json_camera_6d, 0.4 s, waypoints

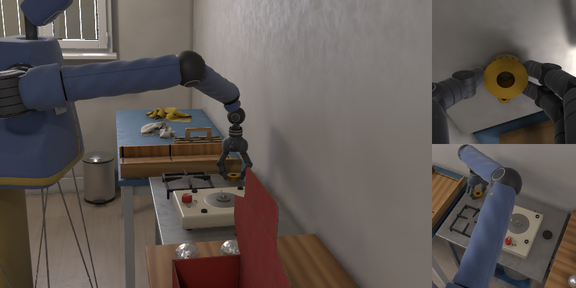R 79 133 2116, -2 96 29, -97 -10 24, 46, tips 0 -35 176, 15 33 178, -15 34 178. Camera 768, 3 -96 -29
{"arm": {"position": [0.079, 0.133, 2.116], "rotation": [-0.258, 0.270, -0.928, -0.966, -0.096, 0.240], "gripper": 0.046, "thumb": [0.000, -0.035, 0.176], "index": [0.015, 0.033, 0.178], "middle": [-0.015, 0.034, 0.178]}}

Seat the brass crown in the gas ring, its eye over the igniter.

{"arm": {"position": [0.073, 0.109, 2.061], "rotation": [-0.226, 0.273, -0.935, -0.974, -0.086, 0.210], "gripper": 0.030, "thumb": [0.000, -0.013, 0.170], "index": [0.015, 0.015, 0.173], "middle": [-0.015, 0.016, 0.173]}}
